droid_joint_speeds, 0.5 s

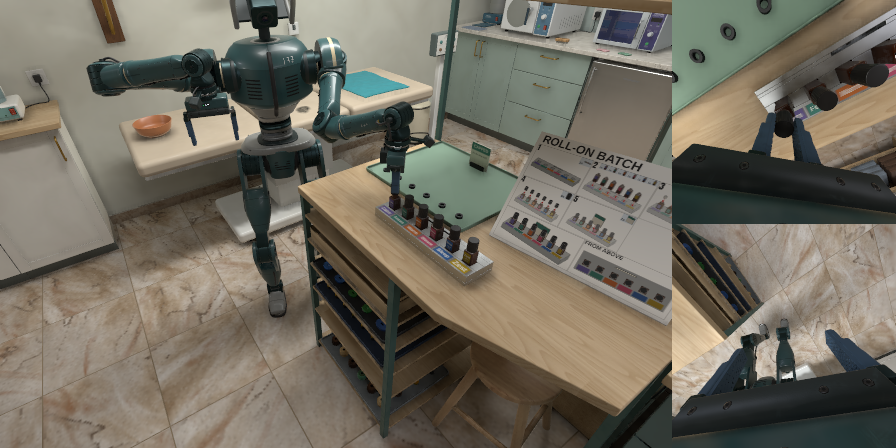R joints 111 54 -91 120 -71 98 -112, 365 -200 232, 0 0 -100, 0 -100 0, 110. L joints 65 -18 43 69 129 112 34, 575 285 106, 1 1 -100, 91 -41 0, 24. Torso joints 445. Base. Camera 1470 -74 685, -79 16 -60, 22 97 -4

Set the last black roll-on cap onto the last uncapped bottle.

[0.00, 0.00, 0.00, 0.00, 0.00, 0.00, 0.00, 0.00, -0.10, 0.10, -0.24, 0.01, 0.25, 0.09, -2.08, 1.00, 0.002, 0.000, 0.000, 0.000]
